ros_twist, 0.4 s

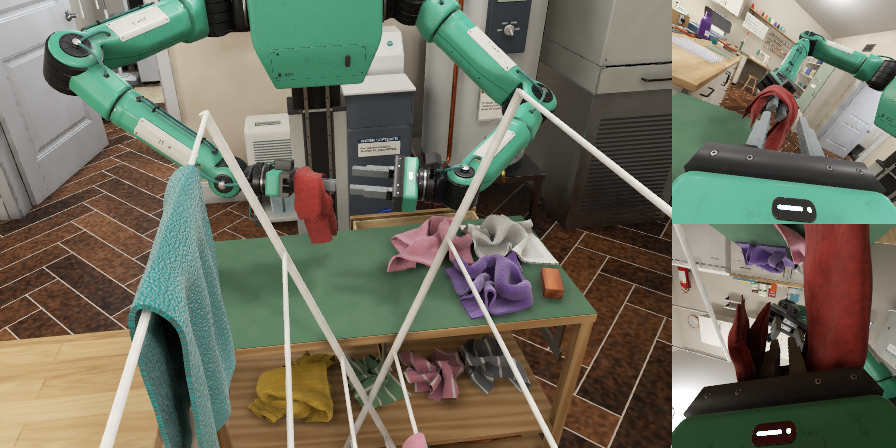R 535 -14 1027, 21 97 -7, -93 18 -33, 13. L 537 40 1034, -22 -97 6, -91 22 35, 40. Base. Camera 1498 -81 1531, -85 7 -53, 10 99 -4

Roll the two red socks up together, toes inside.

right_twist: {linear: {x: 0.000, y: 0.000, z: 0.000}, angular: {x: 0.00, y: 0.00, z: 0.00}}
right_gripper: {position: 0.013}
left_twist: {linear: {x: 0.054, y: -0.027, z: -0.065}, angular: {x: -0.17, y: -0.76, z: 0.05}}
left_gripper: {position: 0.040}
cmd_vel: {linear: {x: 0.000, y: 0.000}, angular: {z: 0.000}}
